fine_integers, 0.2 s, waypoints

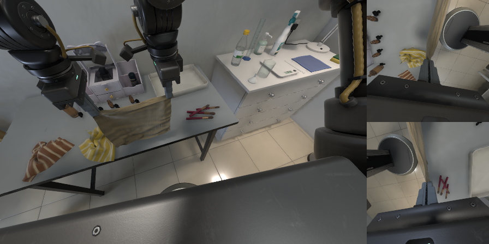R 428 -23 287, 1 0 -100, 99 16 1, 2. L 394 200 287, 0 1 -100, -99 -16 0, 2. Base. Head -11 55. Camera 121 -13 561, 56 -11 -82, -19 -98 0
42808,-2313,28671,20361,23842,81,215,39419,20040,28699,-23880,20329,78,200,0,0,0,-1893,9670

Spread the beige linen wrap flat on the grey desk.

42331,-3515,28720,20736,23515,76,411,39624,18855,28729,-23560,20703,79,0,334,5,308,-1893,9671
